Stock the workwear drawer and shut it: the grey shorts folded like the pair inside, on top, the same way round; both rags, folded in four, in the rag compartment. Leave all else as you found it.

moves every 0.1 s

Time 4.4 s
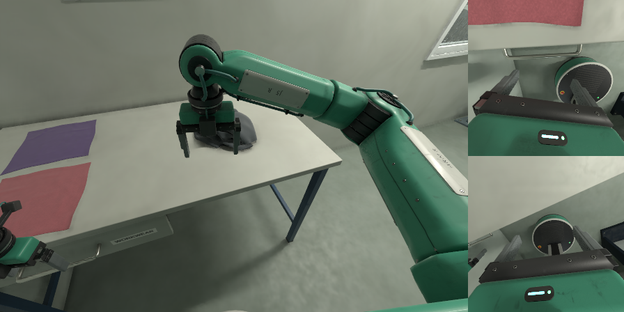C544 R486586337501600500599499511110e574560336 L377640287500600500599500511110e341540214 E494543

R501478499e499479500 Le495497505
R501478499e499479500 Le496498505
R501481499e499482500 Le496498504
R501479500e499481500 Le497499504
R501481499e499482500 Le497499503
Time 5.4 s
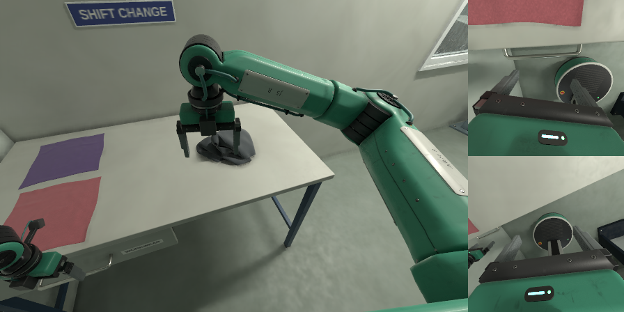C544 R486586337501600500599499511110e574560336 L377661287500600500599500511110e338557217 E494543

R501480499e500480500 Le499500502
R501481499e499482500 Le500500502
R501482499e499482500 Le500499501
R501482499e500482500 L501498499e501499501
R502484499e500484500 Le501500502
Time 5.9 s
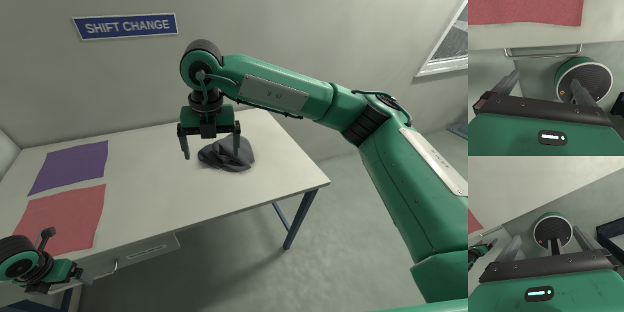C544 R486588337501600500599499511110e574561336 L377672287500600500599500511110e338567218 E494543

R502485499e500486500 Le501501501
R501486499e499488500 Le501501501
R501487499e499488500 L501498499e501500501
R501488498e499490500 Le501500501
R502490498e499491500 Le501500500
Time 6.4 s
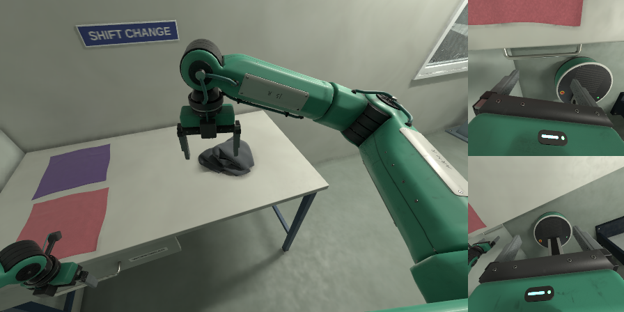C544 R486587337501600500599499511110e575560336 L377678287500600500599500511110e339573219 E494543

R501492499e499492500 L501498499
R501493499e499494500 Le501501501
R501494499
R501495499
hold
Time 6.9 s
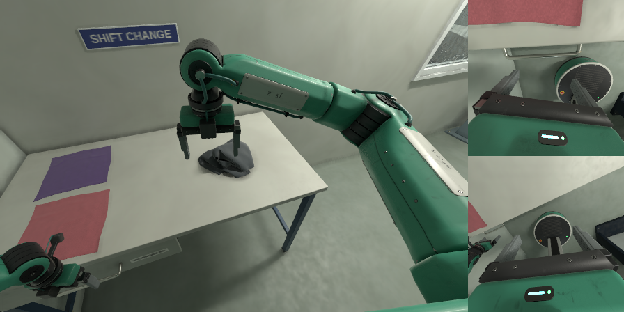C544 R486587337501600500599499511110e574560336 L377681287500600500599500511110e339574219 E494543

hold
hold
E503501
E521511
E551528
E584546
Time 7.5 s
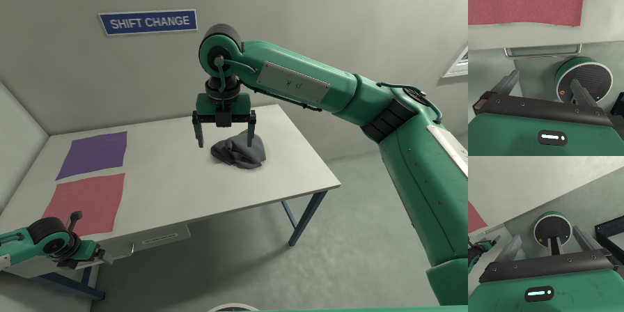C547 R499585338501600500600499499110e587558327 L385679302500600500600500499110e339573239 E501547

E607558
E612560
E597552
E565535
hold
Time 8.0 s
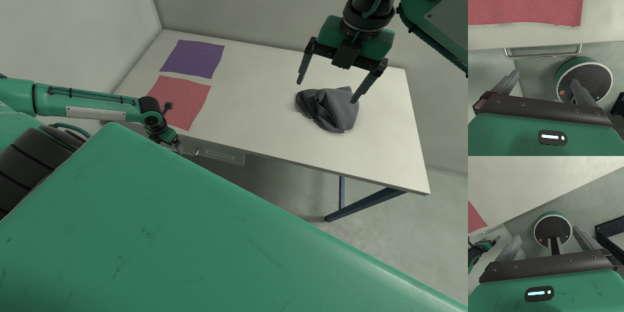C563 R553580329500600499587499451110e624552277 L435673351500600500587500451110e364567318 E530562

hold
hold
hold
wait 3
L501499500
L502499501 B499499502
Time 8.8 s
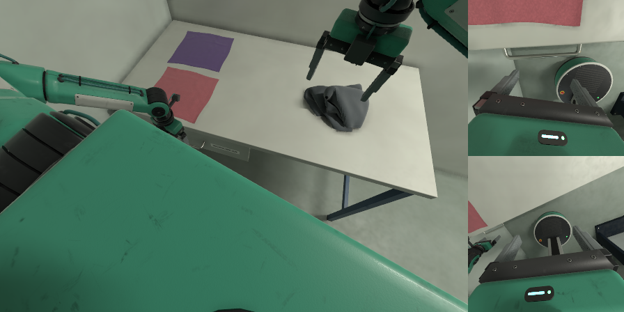C564 R555579328500600499586499449110e625552274 L438673353500600500586500449110e367567322 E532563

L504498503500501500500 B498498504
L505498505501502500500 B497497506
L506499507501502500500 B496497507
L508499508500502500500 B495496508
L510499510500502500500 B494495510
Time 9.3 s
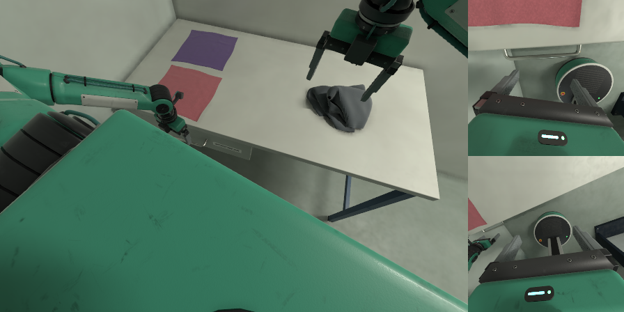C564 R555579328500600499586499449110e625552274 L441673357500600500584500446110e368571322 E532563

L511499512500502500500 B493495512
R501499498 L513498513500502500500 B492494513
L514498514501503500500 B492493514
L515499515501504500500 B491493516
L517499517500504500500 B490492517
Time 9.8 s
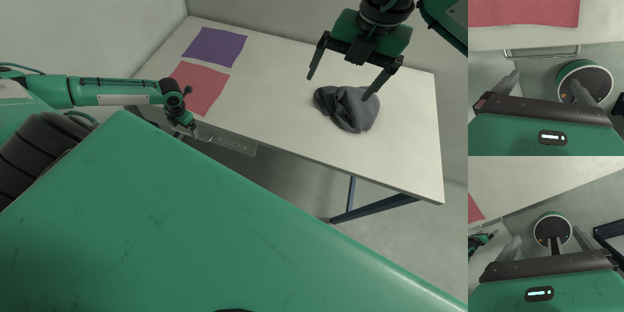C564 R555579328500600499586499449110e625552274 L448673365500600501581500442110e372581324 E532563

L517499518500503500500 B490491518
L519499518501503500500 B489491520
L521499519501504500500 B488491521
L521499519500505500500 B488491521
L522498519500505500500 B488490521
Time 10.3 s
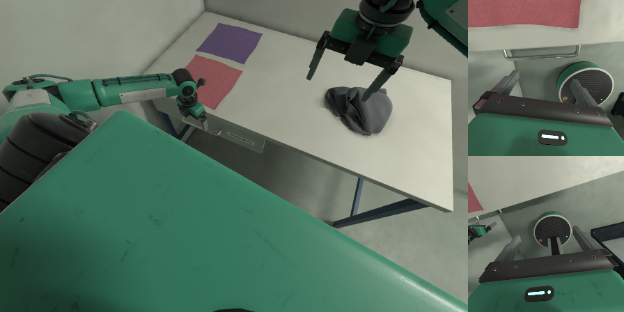C564 R555579328500600499586499449110e625552274 L459673375501600500577500436110e381593329 E532563

L523499520501504500500 B488489522
L524499520501504500500 B487489523
L525498519500505500500 B487490523
L525498519500505500500 B487489523
L526499520501504500500 B487489523
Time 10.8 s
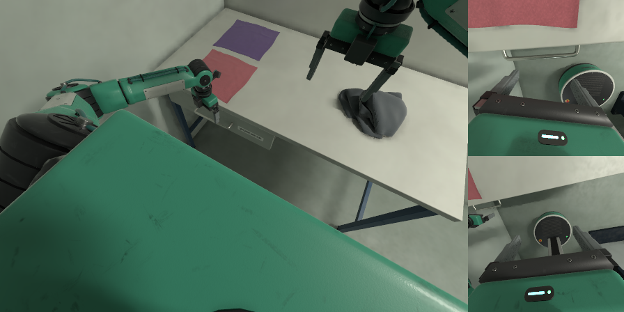C564 R555579327500600499586499449110e625552274 L471673387501600500571499429110e395602335 E532563

L527499519501504500500 B487489523
L527498517501505500500 B487489523
L526499517501505500500 B487489523
L526499517500504500500 B487490523
L526498516500504500500 B487490522
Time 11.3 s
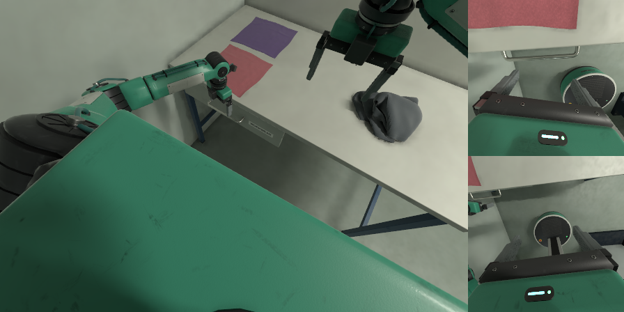C564 R555579327500600499586499449110e625552274 L485673397501600500565500424110e411608341 E532563

L525498514501504500500 B488490521
L525498513501504500500 B489491521
L524498513501504500500 B489491520
L523499512500504500500 B489491519
L521499510500504500500 B490492517
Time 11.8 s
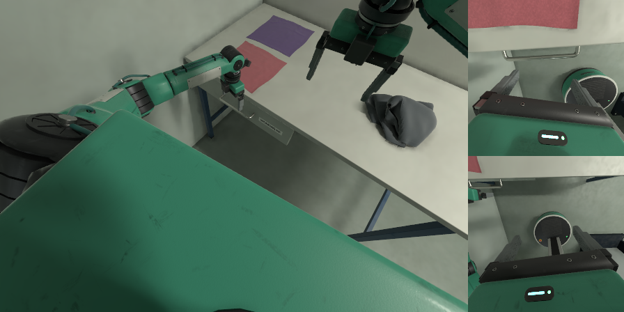C564 R555579327500600499586499449110e625552273 L498673405501600500559500419110e426609346 E532563

L520498510501503500500 B491493516
L519499509501503500500 B491493515
L518499508500503500500 B492493514
L515498506500502500500 B493494513
L514498505501502500500 B494495511
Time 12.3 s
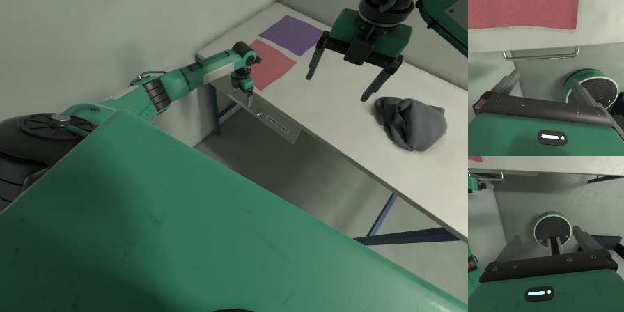C564 R555579327500600499586499449110e625552274 L508673410500600500554499416110e437608349 E532563

L512499504501502500500 B494496509
L510498504 B495496508
L507498502500501500500 B496497507
L506498501 B498498505
L503499501
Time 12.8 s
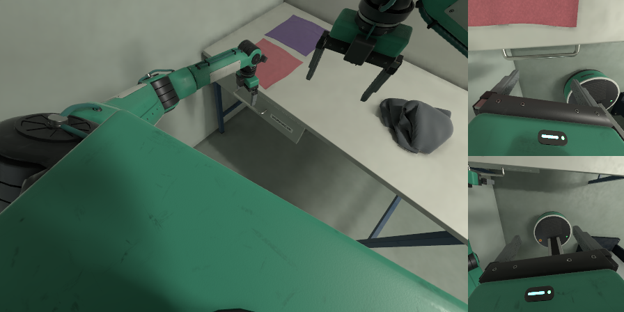C564 R555579327500600499586499449110e625552274 L513673412500600500552500415110e443608351 E532563

L502499500
hold
hold
hold
L495499495504506500490
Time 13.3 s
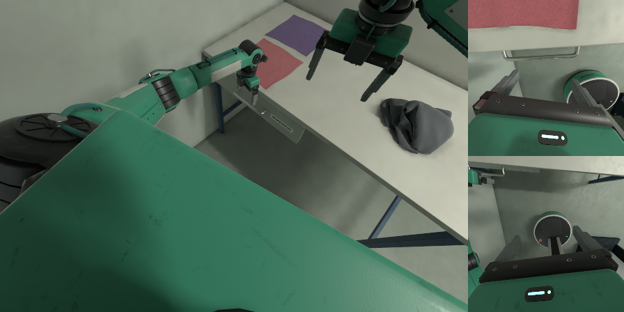C564 R555579327500600499586499449110e625552274 L514673412500600500552500415110e444608350 E532563

L490499492508512499480
L487500492509514499500
L489501492509514499490
L491501492509514498500
L492501493509514498490
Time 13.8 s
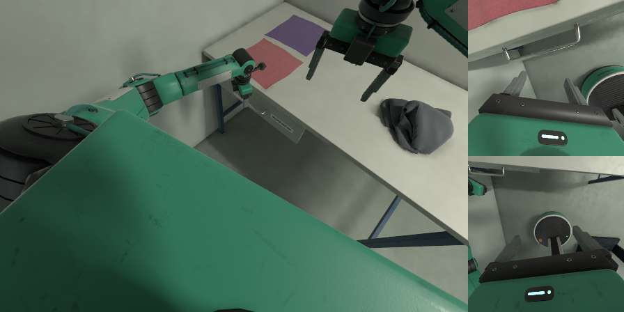C564 R555579327500600499586499449110e625552274 L508673409504599516530514406080e429609347 E532563

L493501495509514499500
L494502496509514499490
L495502497509514499500
L496502498509514498489
L498502499509514498500
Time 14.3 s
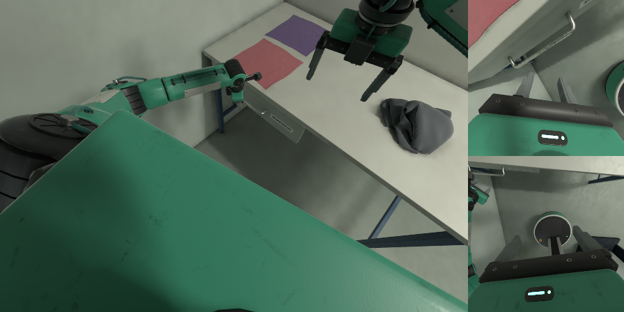C564 R555579327500600499586499449110e625552274 L505675408513594530505530405049e418609344 E532563

L499502500510514499500
L500503500510514499500
L501503501509514499496
L502503502509514499500
L503505502509514498500
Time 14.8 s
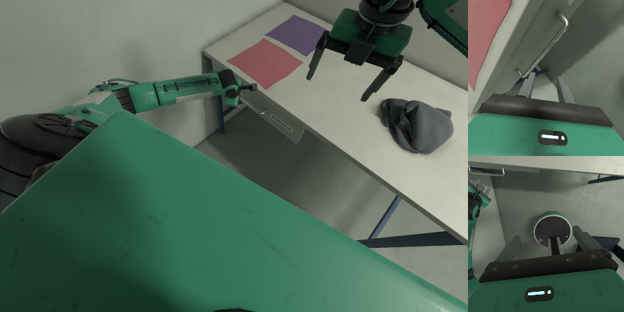C564 R555579327500600499586499449110e625552274 L505677409524588542481546413045e412608342 E532563

L504506503509514498500
L504506504509514499496
L505507505510514499500
L506508505510514498500
L507509506509514498500
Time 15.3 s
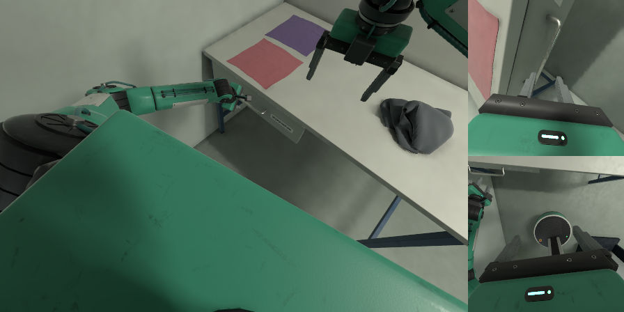C564 R555579327500600499586499449110e625552274 L508682412538579548461561431041e410608340 E532563

L508509506509514499495
L509509507509514499500
L509508507509513499500
L506504504506508499500
hold
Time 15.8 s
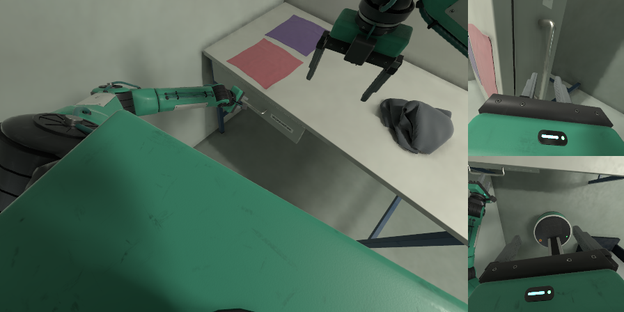C564 R555579327500600499586499449110e625552273 L512687416551571549449570451036e413609341 E532563

hold
L500499499
hold
L501500500
L505504503
L509509506
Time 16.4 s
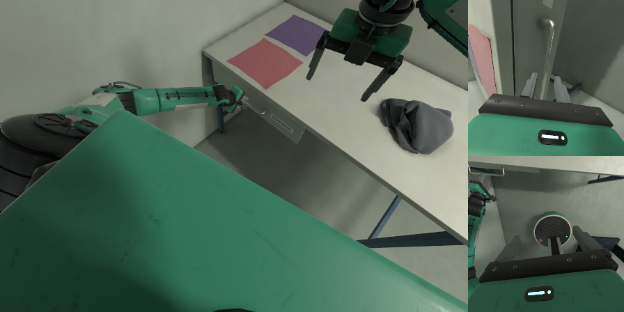C564 R555579327500600499586499449110e625552274 L513688417551571549449571451036e414609342 E532563

L510511508
L510511509
L510511509500499500500
L510511508
L506505505
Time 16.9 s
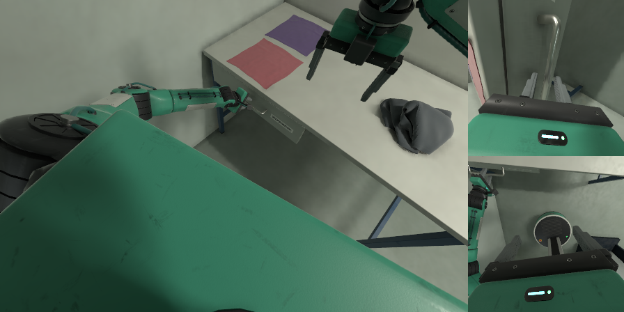C564 R555579327500600499586499449110e625552274 L518695422551571549449571450036e425612344 E532563

L502500501
hold
hold
hold
hold
L501498497
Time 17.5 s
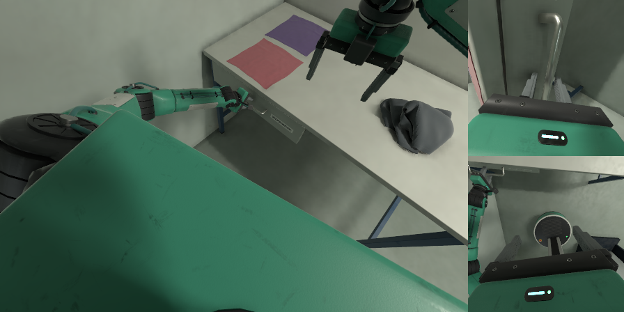C564 R555579327500600499586499449110e625552274 L518695422550571549449571450036e426612344 E532563

hold
hold
hold
L500498498500500500464
hold
hold
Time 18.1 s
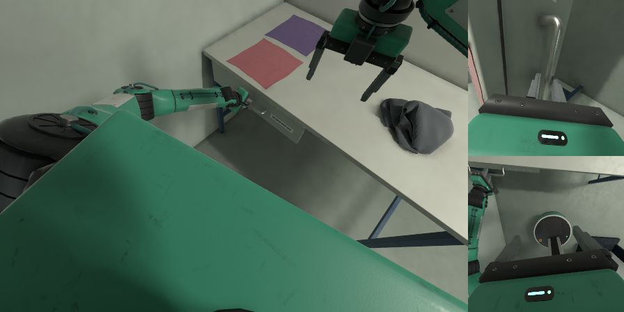C564 R555579327500600499586499449110e625552274 L518695422550571549449570450013e425612344 E532563

hold
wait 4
L499498499
L498498498
L495498496501501500500
L493498493
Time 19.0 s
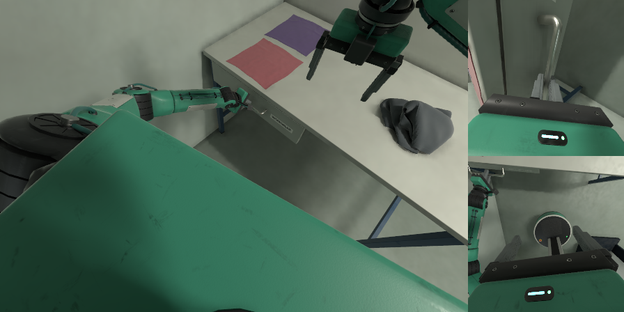C564 R555579327500600499586499449110e625552273 L517695421551571549450571450012e424612343 E532563

L490498490
L487498488
L483498484
L480498481
L477498478
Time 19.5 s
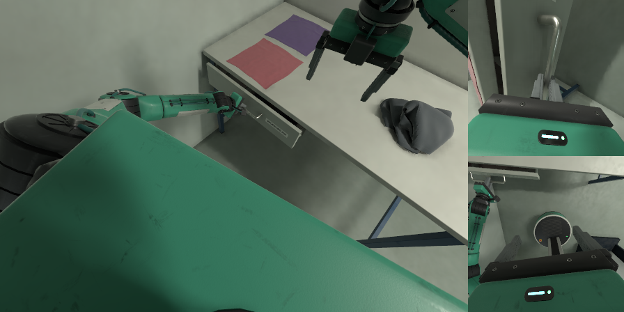C564 R555579327500600499586499449110e625552273 L510695414551571549450571450012e415613339 E532563

L475498476
L472498474
L471498472
L469498471
L468498470
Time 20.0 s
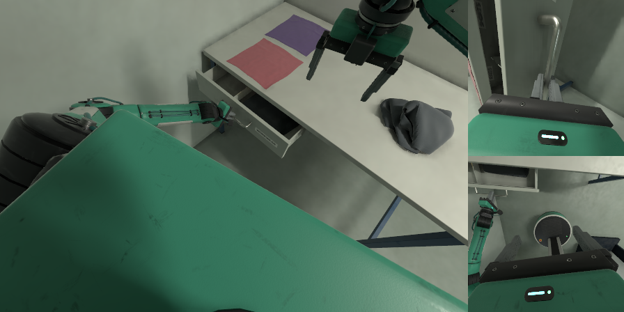C564 R555579327500600499586499449110e625552273 L496695400551571549450571450012e399613330 E532563

L468498470
L468498470
L468498470
L468498471
L470498472
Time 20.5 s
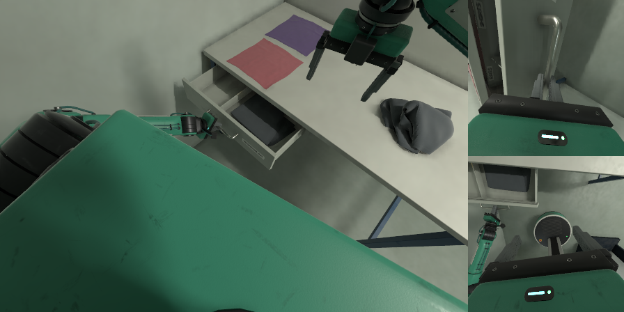C564 R555579327500600499586499449110e625552273 L480695384551571549450571450012e384608319 E532563

L472498474
L474498476
L476498478
L479498481
L482498485
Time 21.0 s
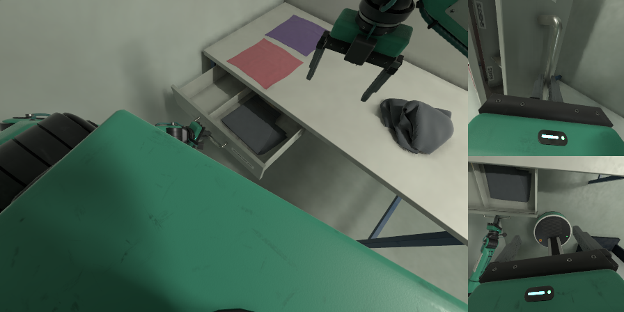C564 R555579327500600499586499449110e625552274 L468695373551571549450571450012e373604309 E532563

L486498488
L489498491
L493498495
hold
hold
L494498496500501501504
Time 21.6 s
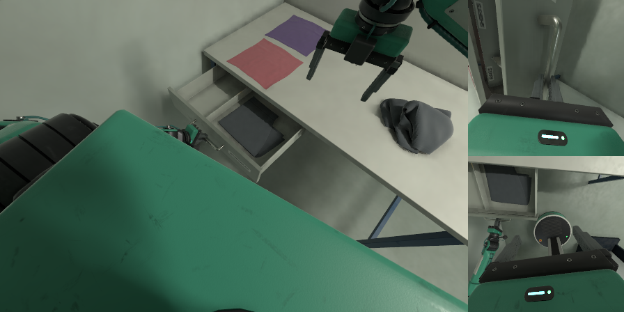C564 R555579328500600499586499449110e625552274 L465695370551571549450571450012e371602306 E532563

L490498493
L488498490
L488498491501500500500
L489498491
L489498492
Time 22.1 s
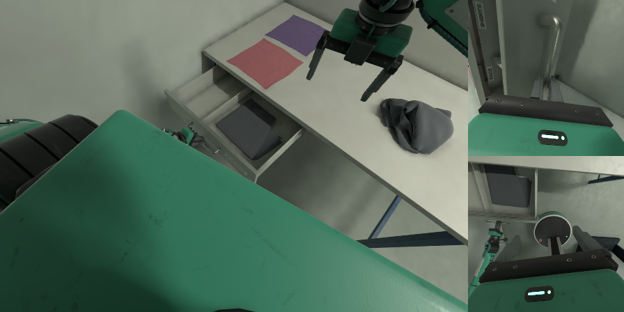C564 R555579328500600499586499449110e625552274 L461695366552570549450571450012e368600302 E532563

L489498492
L489498492
L489498491
L489498491
L489498492
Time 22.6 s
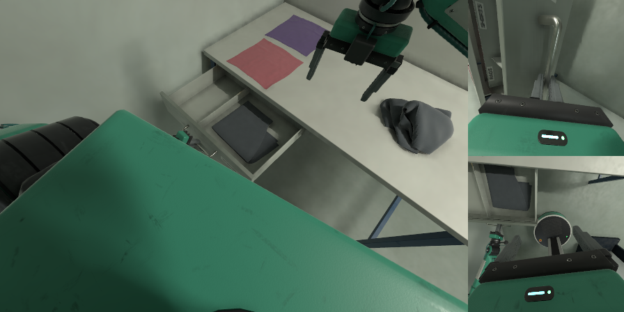C564 R555579328500600499586499449110e625552274 L456695362552570549450571450012e365599297 E532563

L490498492
L493498495
hold
hold
hold
L496498498
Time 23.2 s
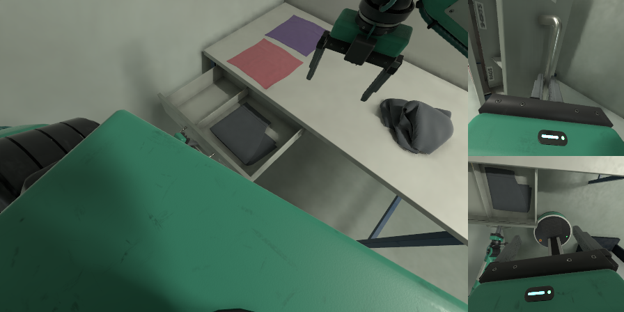C564 R555579328500600499586499449110e625552274 L454695360552570549450571450012e364598295 E532563

L494498496
L493498495
L493498495
L493498495
L493498495
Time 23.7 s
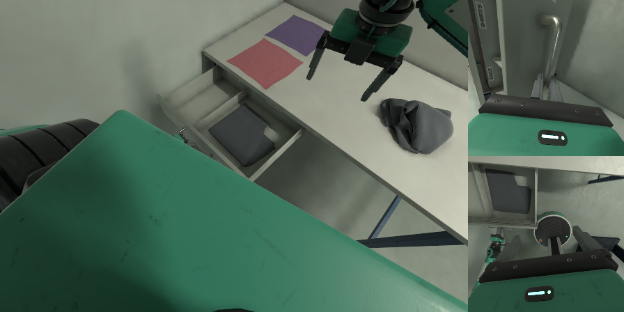C564 R555579328500600499586499449110e625552274 L452695358552570549450571450012e363597293 E532563

L494498496
L494498496
L493498495
L493498495
L495498497
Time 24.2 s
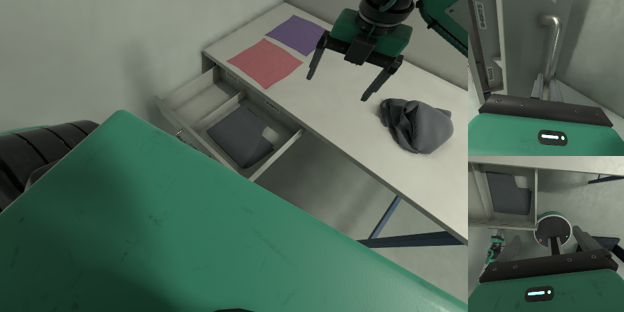C564 R555579328500600499586499449110e625552274 L450695356552570549450571450012e362596290 E532563

hold
hold
L497498499501500501524
hold
hold
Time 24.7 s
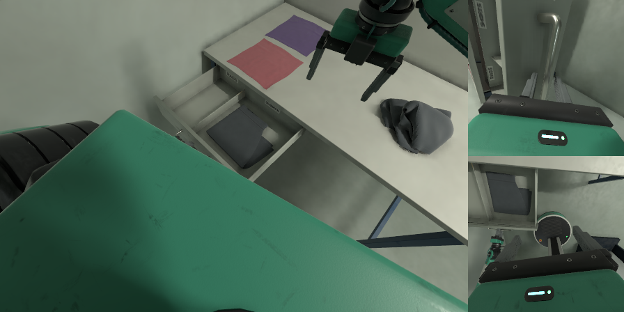C564 R555579328500600499586499449110e625552274 L449695356551570549450571451036e362596290 E532563

hold
hold
hold
hold
L491490490
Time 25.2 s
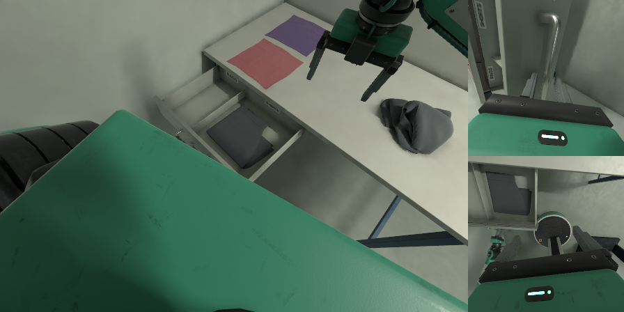C564 R555579328500600499586499449110e625552274 L449695355551570549449571451036e361596290 E532563

L483480482
L483475482
R501499498500499500496 L488473487500500500500
R505502499500496500500 L494471493496498502500
R509504499500493500495e508487491 L498469497493496503500
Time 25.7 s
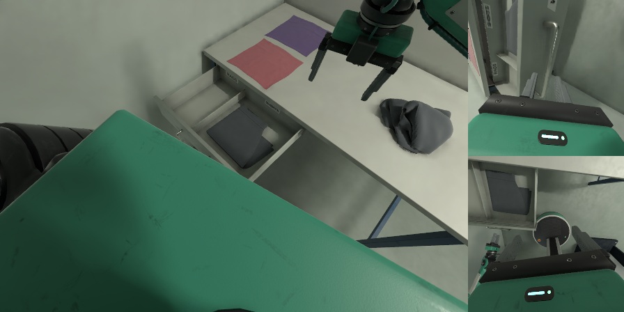C564 R557580328500600499588499452102e626553274 L442681349549573547449568447036e355581287 E532563

R512505499500492500500e511483488 L501472499494497503500
R513504497501494500500e509489490 L502478499496497502500e498484506
R512505496500495500500e508496491 L502480498496497502500e495504480
R512504497500495500495e507494491 L501479498496498502500e495511470
R518507498501493500500e510490487 L502473498495498503500e497511472
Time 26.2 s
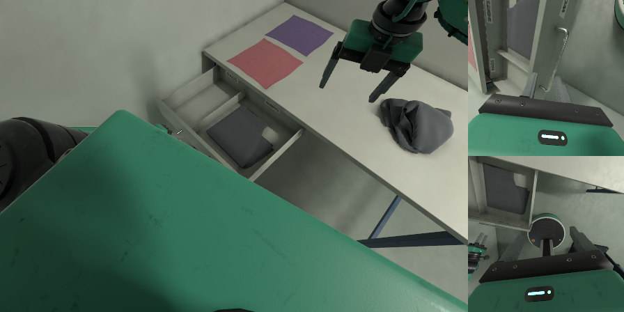C564 R563583327500600499593499463097e631546268 L443669349543579543449561438036e353573286 E532563

R526512498501491500496e514492482 L504467499493496503500e498509477
R530513497500491500500e514500482 L506466498491496503500e500508486
R529513497500491500497e513507484 L506469498491496504503e501510494
R526512498500490500500 L505474499493496504500e503513498
R524511498500490500497 L506478500495495503500e504515501
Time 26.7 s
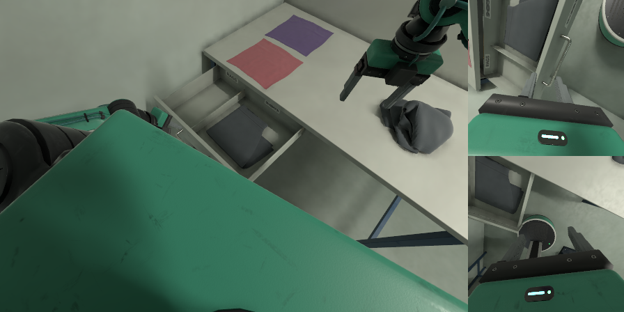C564 R578591327500600499598500480087e638547258 L445653348535588534451548427039e353579278 E532563

R522510497500491500500 L508479501496495503500e506517507
R523511497500491500500 L510480502496496503500e508518513
R523510498501491499500 L513481504496496503500e509517520
R523510498501491499494 L515481504496496503503e511514527
R522510497500491500500 L516481505495496503500e510504536
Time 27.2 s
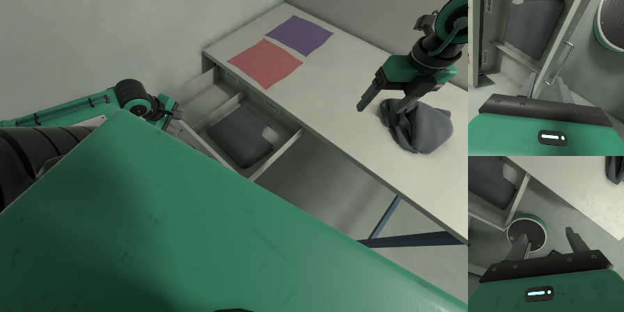C564 R590597326501600500600499498081e643550251 L452643351527592529455539419042e357588285 E532563

R523510497500491500500 L518482506495496503500
R523510498500491500500 L520482507496496503500
R522510498500491500495 L521483508496496503503
R518508497500492500500 L519486506496497503500
R513506497500495500500 L513489505497497502500e511469538
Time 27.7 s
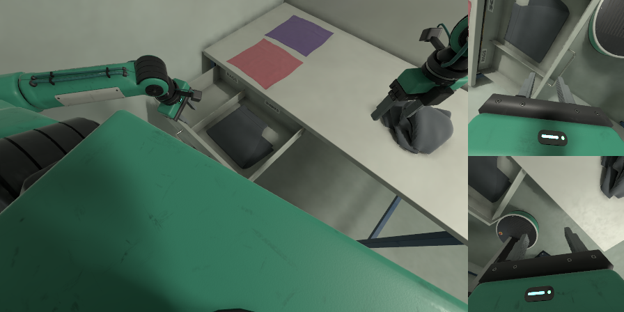C564 R601602326500600499599500513076e646554245 L462635355520595523459529414045e362576312 E532563

R510504497500496500500 L510491503498497501500e510489523
R509503498501496500500 L510492503499498501500e511512514
R511504498501495500497 L512492505498498501500e516534510
R514507498500494500500 L518490507497498501500e525552511
R517508498500493500497 L524489509497497502503
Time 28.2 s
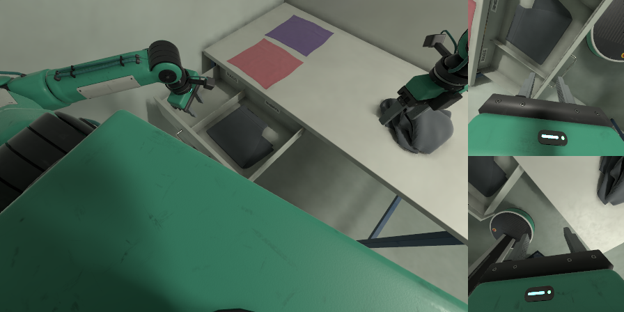C564 R607605326500600500597500523070e648555242 L470630358517597520463525410045e370584320 E532563

R520509498500492500500 L529488511497496503500
R519508498500493499497e503494494 L532487512496496503503
R512504498500496499500e502491496 L535487513496496503500e550523534
R504500498501498500500e500496499 L534488513496496503500e545506535
L522491509e529499523
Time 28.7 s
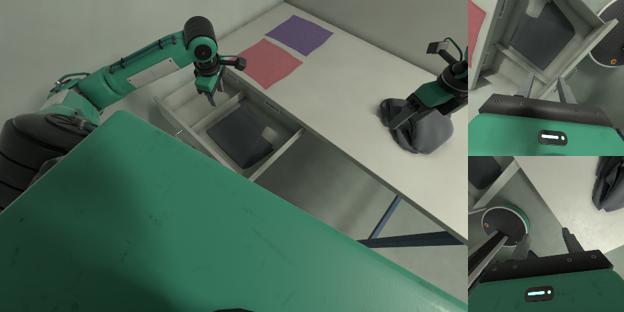C564 R613608325500600500595500531067e648554239 L487624365510599513468515406049e394600336 E532563

L508496503e511499509
hold
hold
hold
hold
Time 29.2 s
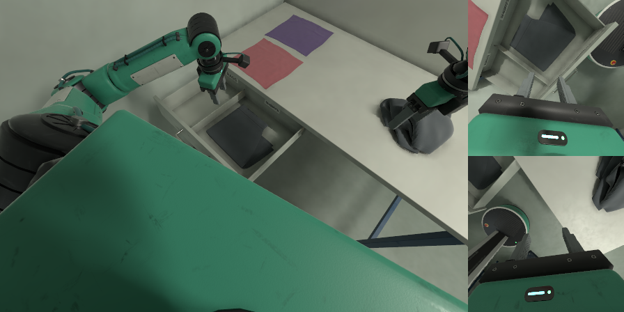C564 R613608325500600500595500531067e649554238 L488624366510599513468516406049e396600338 E532563

hold
hold
L499499499
hold
hold
hold
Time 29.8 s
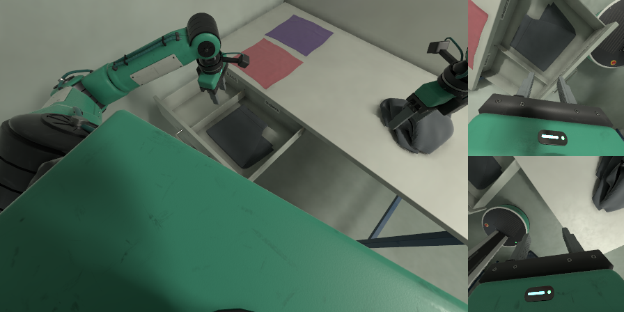C564 R613608325500600500595500531067e649554238 L487624366510599513468516406049e396600338 E532563

B501499499
L500499499 B506498497
R500499499 B515495494
B523492491
B530490487
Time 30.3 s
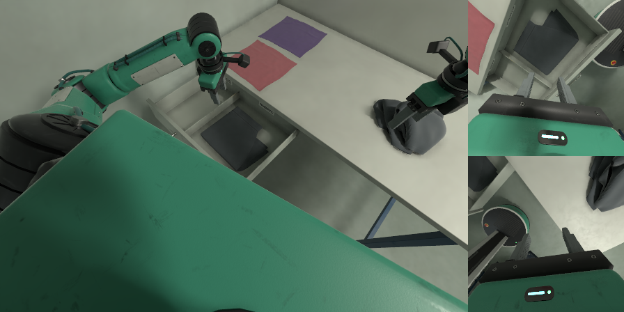C564 R614608326500600500595500531067e648554239 L488624367510599513468516406049e395600337 E532563

B537487484
B543485482
B548483480
B552481477
B555480476
